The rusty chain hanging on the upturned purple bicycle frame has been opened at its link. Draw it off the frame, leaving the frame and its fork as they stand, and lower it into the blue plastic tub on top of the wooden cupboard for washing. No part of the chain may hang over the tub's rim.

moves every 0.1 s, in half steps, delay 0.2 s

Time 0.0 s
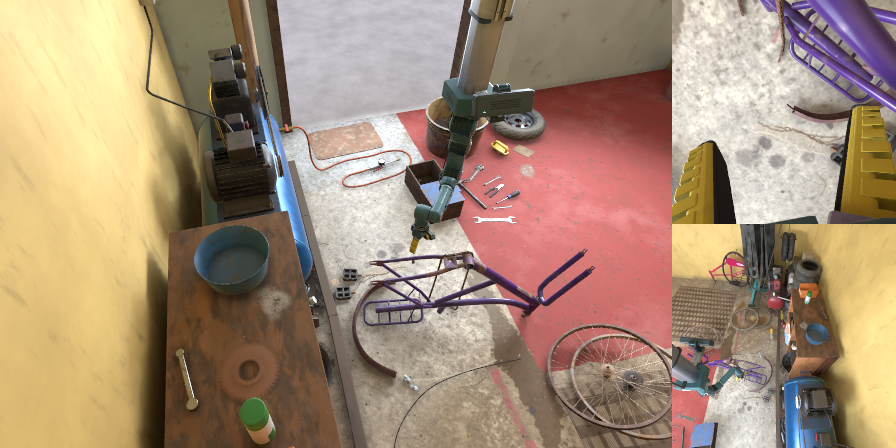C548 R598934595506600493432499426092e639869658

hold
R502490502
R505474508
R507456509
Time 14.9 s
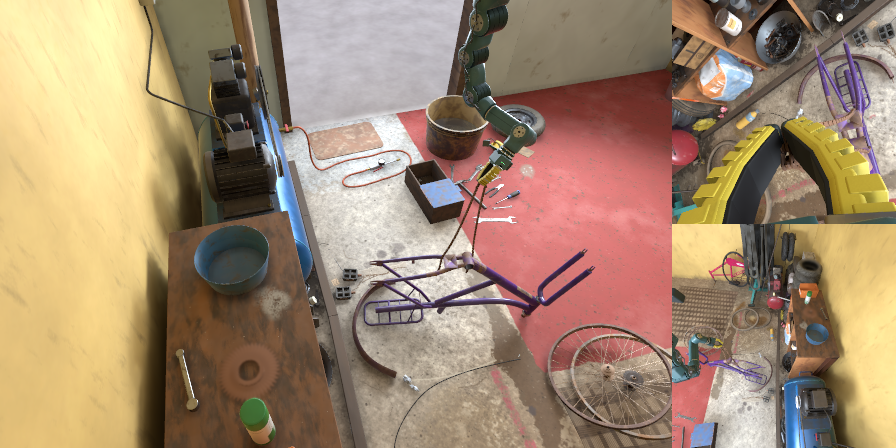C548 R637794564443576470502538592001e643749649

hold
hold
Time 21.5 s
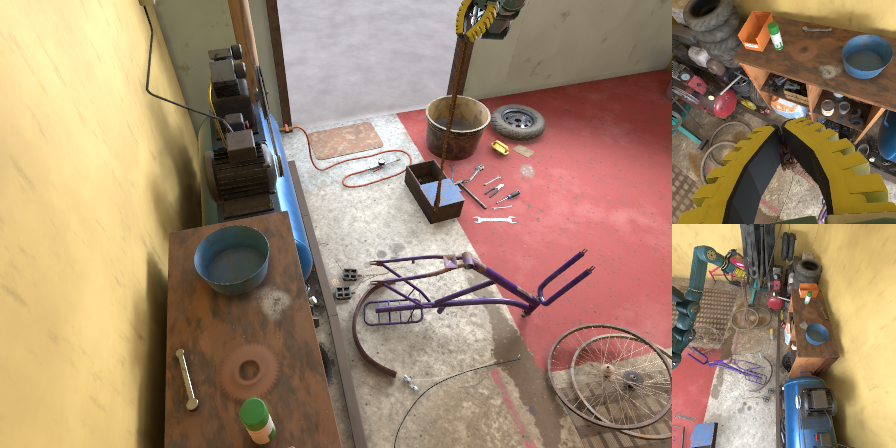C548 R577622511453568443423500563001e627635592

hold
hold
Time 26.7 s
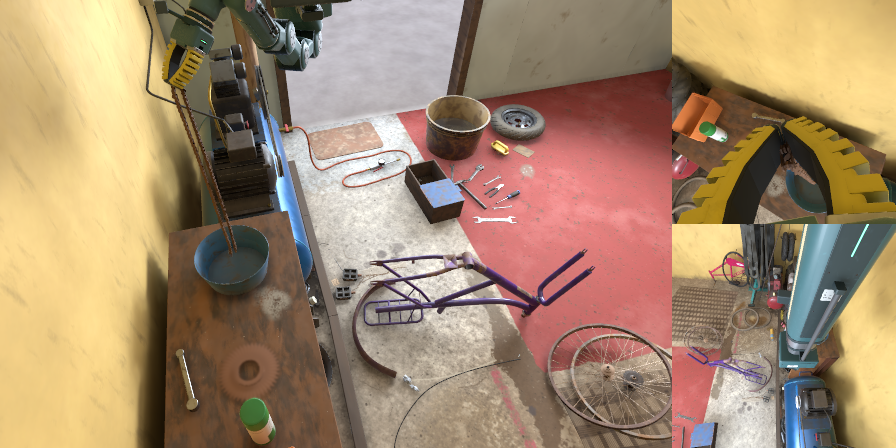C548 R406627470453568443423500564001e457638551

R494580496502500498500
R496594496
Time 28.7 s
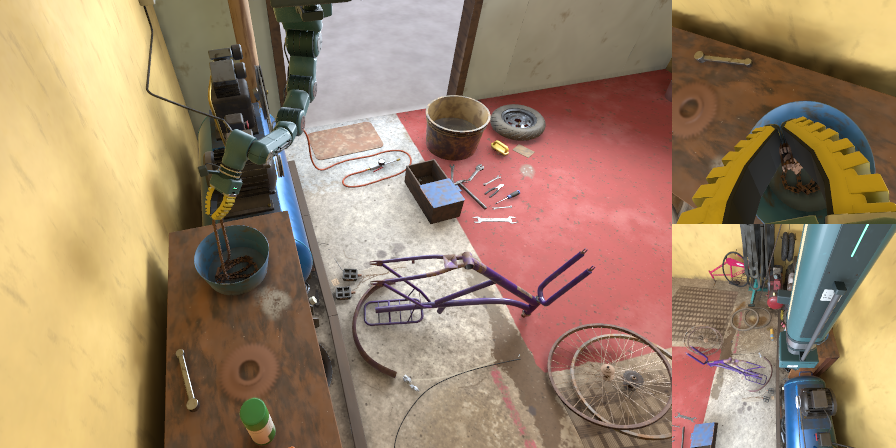C548 R404740469458575449423500564001e458720563

R500606500502498498500
R500608500
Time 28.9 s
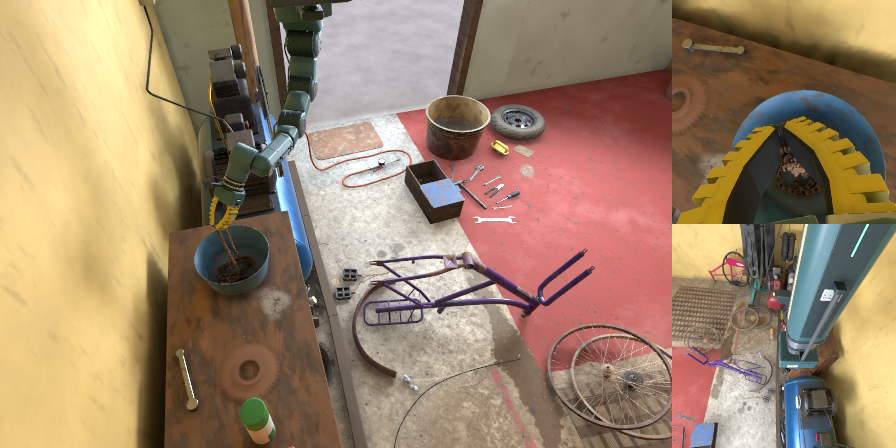C548 R404752469459576450423500564001e458723565

R500604500502500498500
R500600502
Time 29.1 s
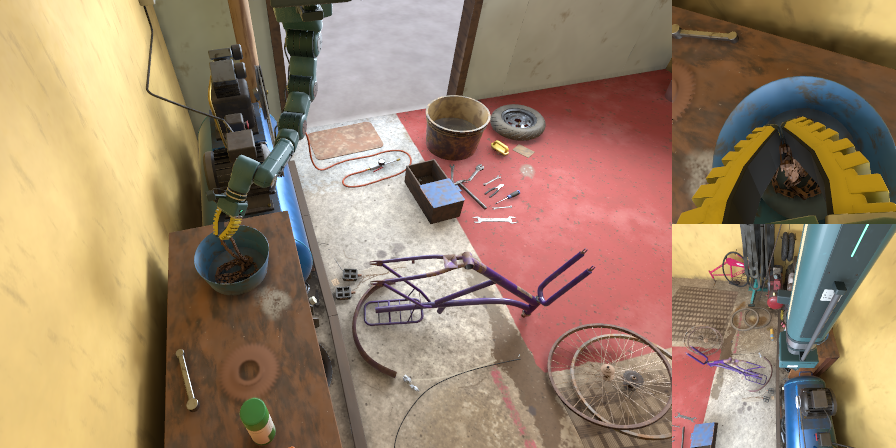C548 R404764469460577451423500564001e458725566

R500590500502500500500
R500580500
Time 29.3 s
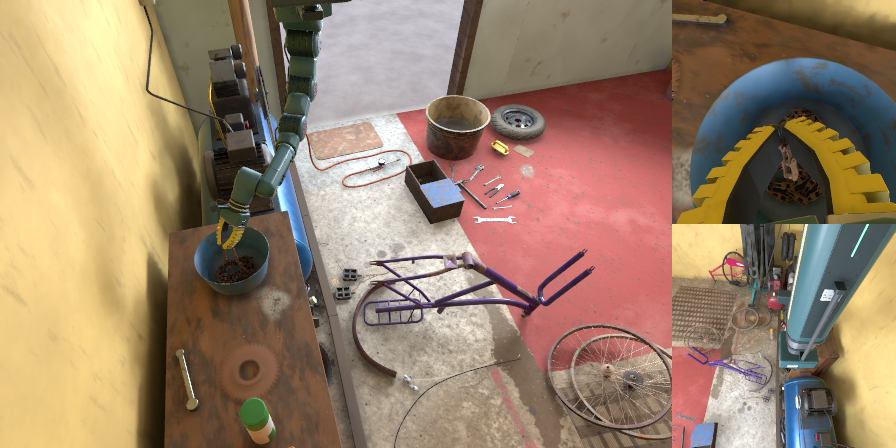C548 R404775469460578452423500564001e458727565

R500568500
R500556502500500498500
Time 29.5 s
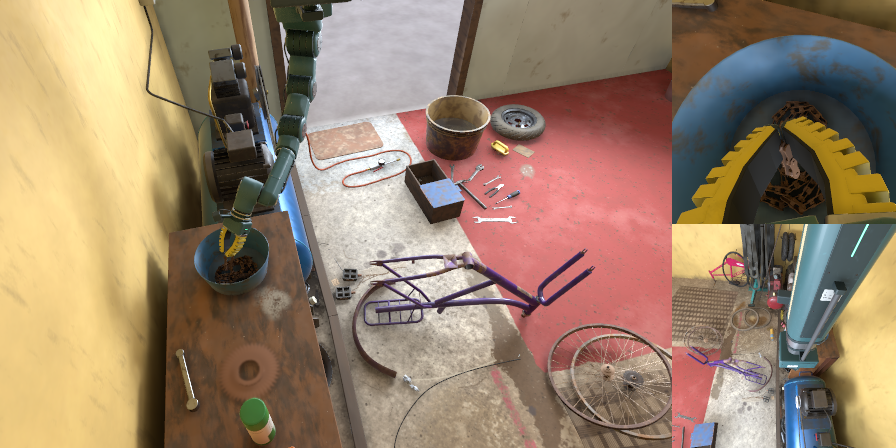C548 R404784469460578452423500564001e457727564

R500546500
R500534498
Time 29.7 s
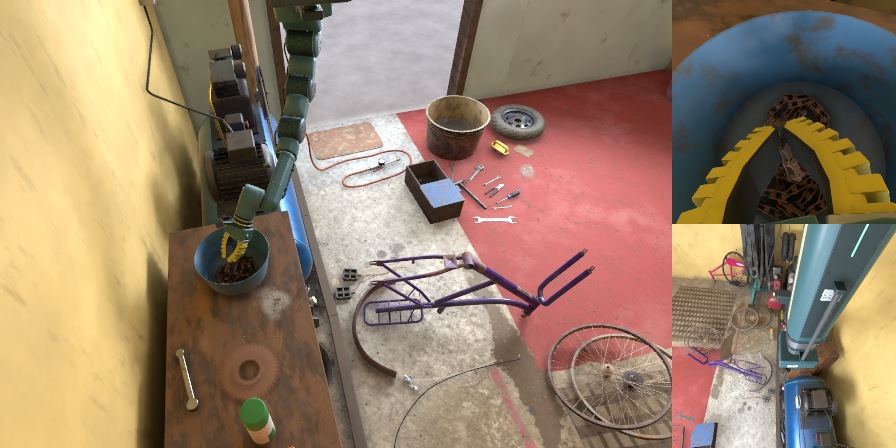C548 R404791470460579452423500564001e457727563

R500526500502500500500
R500514500
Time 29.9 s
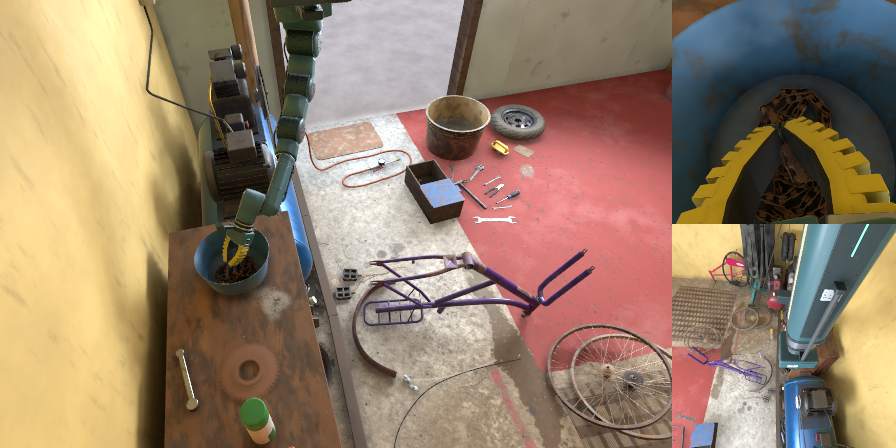C548 R404795469461579452423500564001e456726561

hold
hold
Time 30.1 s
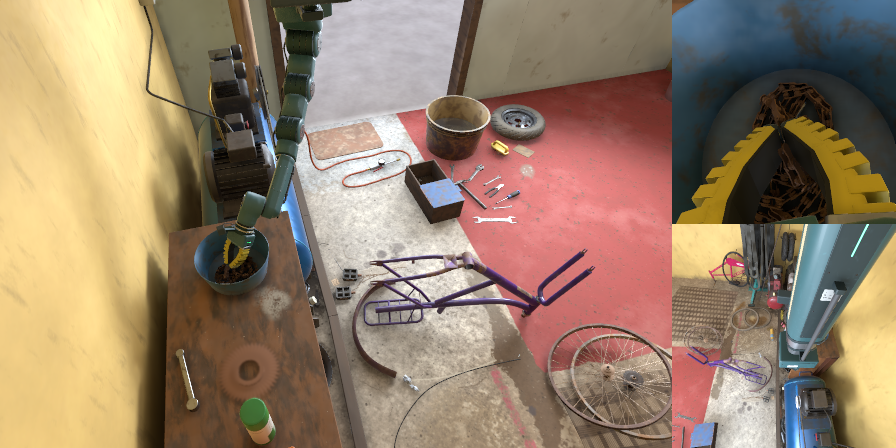C548 R404796469460579453423500564001e456725560

R500500502
hold
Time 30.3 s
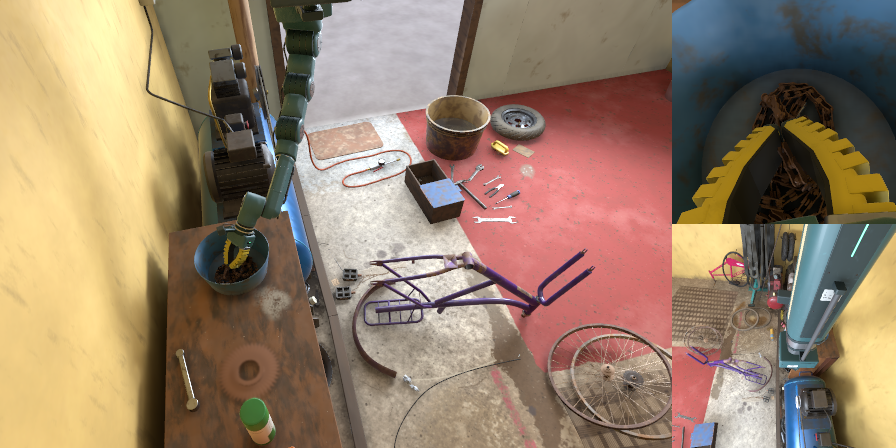C548 R404797469461579453423500564001e456725560

hold
hold
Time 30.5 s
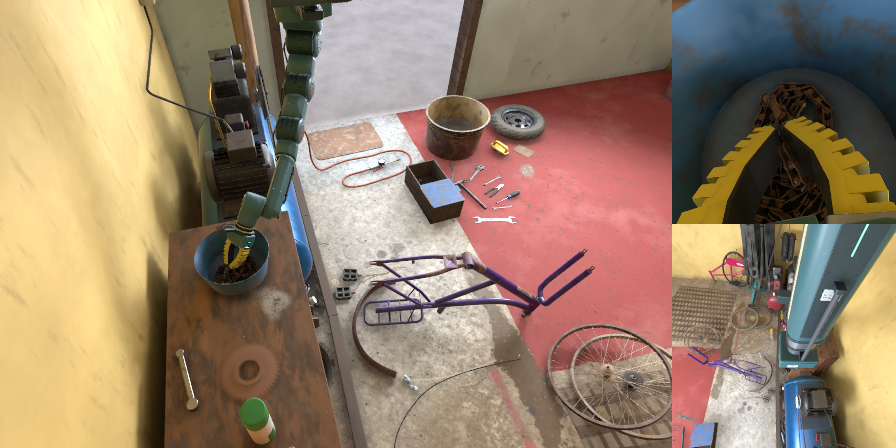C548 R404797470461579453423500564001e456725560

R500500500500500500537
hold
hold
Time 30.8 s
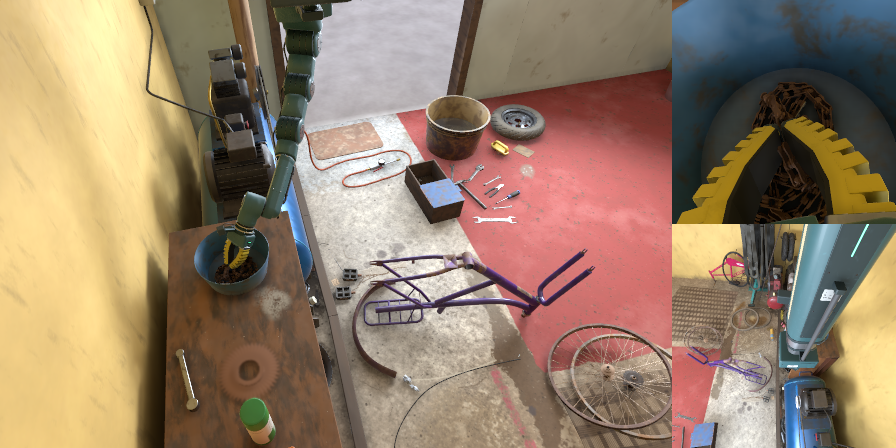C548 R404797470461579453423500564003e456725560

hold
hold
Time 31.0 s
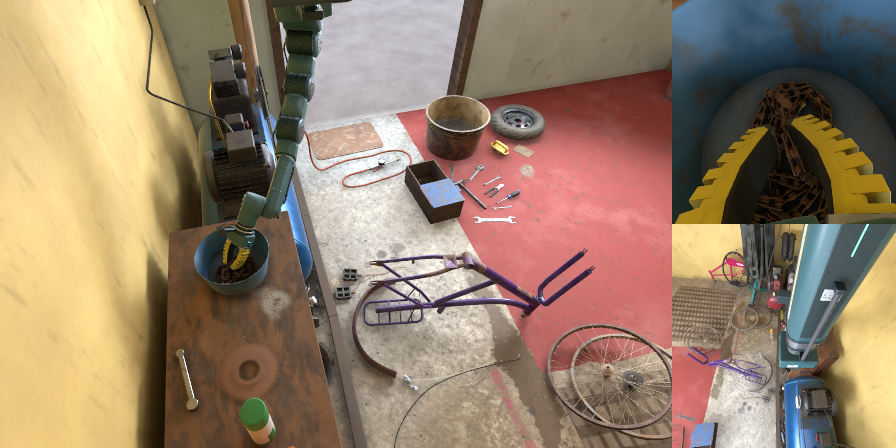C548 R404797470461579453423500564026e456725560

hold
R500500500500500500512
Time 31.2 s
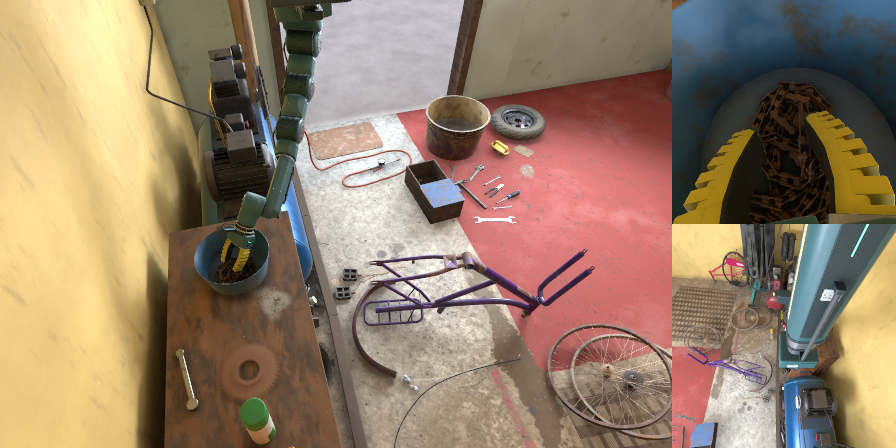C548 R404797470461579453423500564038e456725560

R502488502
R504472504498500500513
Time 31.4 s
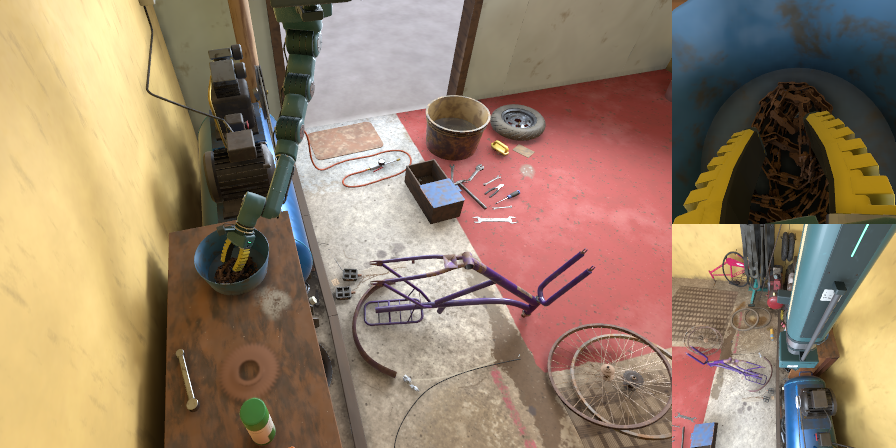C548 R404797470461579453423500564043e456725560

R509456509
R513444515500500500508
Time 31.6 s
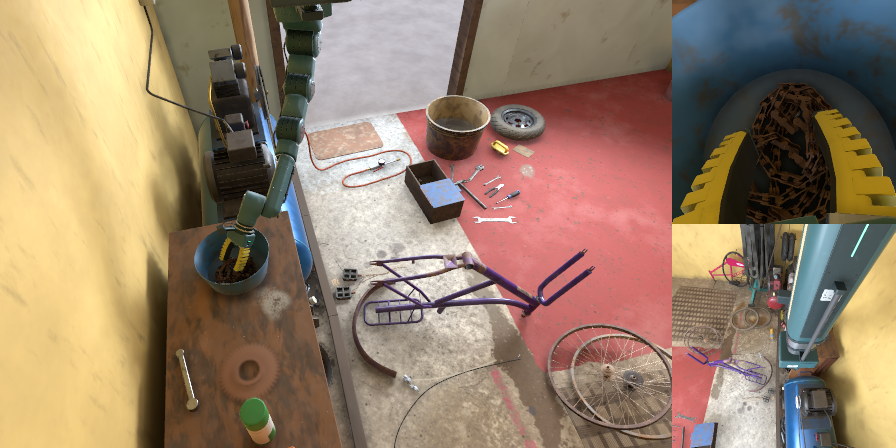C548 R404794470461579452423500564057e457727562

R518432521
R522422528498500502509
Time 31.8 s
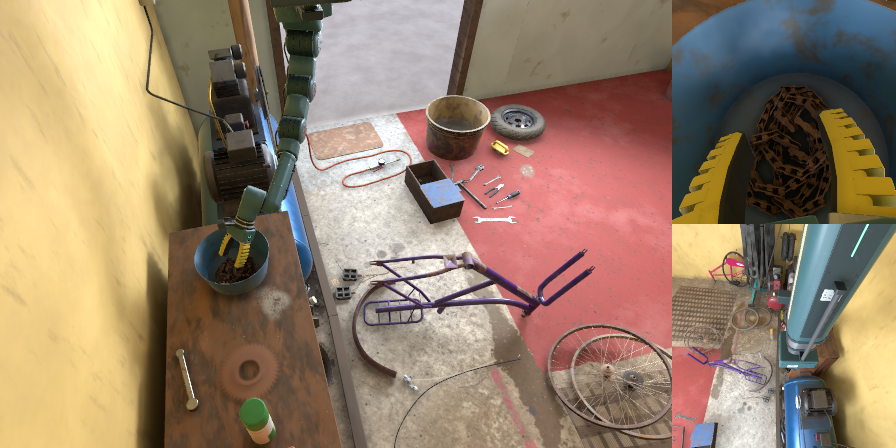C548 R405789471461578452423500564060e458728564

R529416536
R533418539500500500509
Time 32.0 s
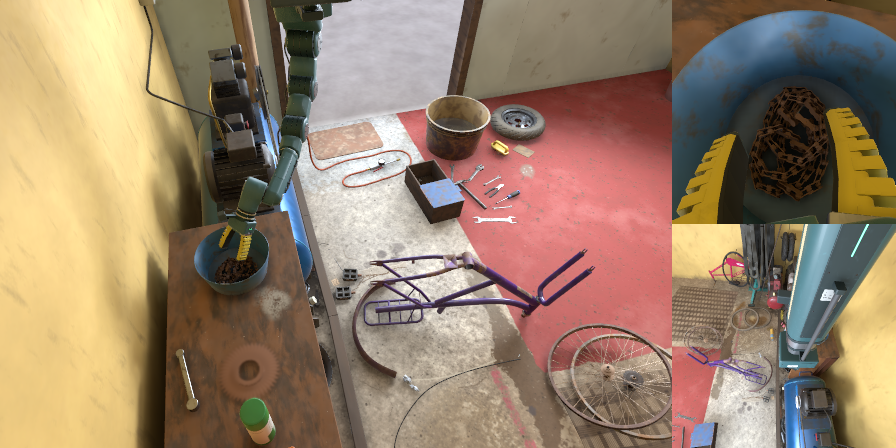C548 R408779475460578451423500564074e460732571

R533420539500500500500
R533428541500500502507
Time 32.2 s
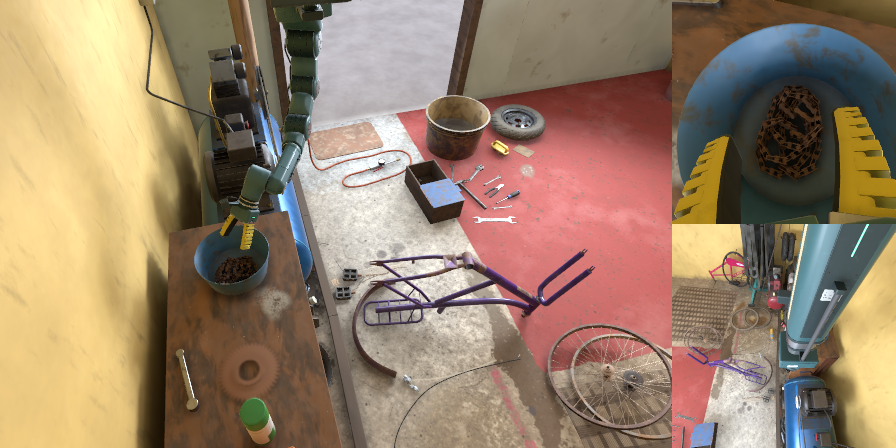C548 R412770479460577451423501564082e462733576

R531438540
R529448534500500500503
